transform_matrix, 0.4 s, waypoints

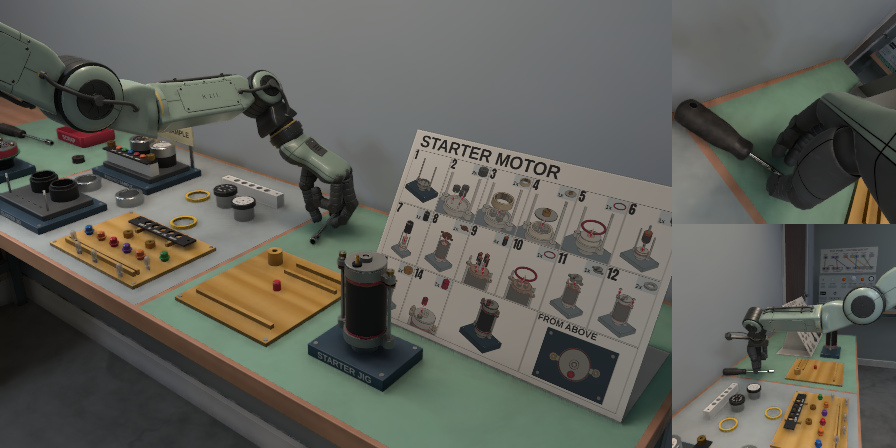R 608 517 29, -1 0 -100, 97 -23 -1, 22, tips 20 36 149, 31 76 150, 8 77 150, -14 48 80. Base. Camera 764 -689 580, -10 90 -42, 99 11 -1
matrix: 0.226 0.974 -0.009 0.608 0.974 -0.226 -0.002 0.517 -0.004 -0.008 -1.000 0.029; gripper: 0.022; thumb: 0.020 0.036 0.149; index: 0.031 0.076 0.150; middle: 0.008 0.077 0.150; ring: -0.014 0.048 0.080
base: 0.000 0.000 0.000

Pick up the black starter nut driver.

matrix: 0.225 0.974 -0.006 0.609 0.974 -0.225 0.001 0.517 -0.001 -0.006 -1.000 0.018; gripper: 0.023; thumb: 0.020 0.035 0.149; index: 0.031 0.077 0.150; middle: 0.008 0.077 0.149
base: 0.000 0.000 -0.001
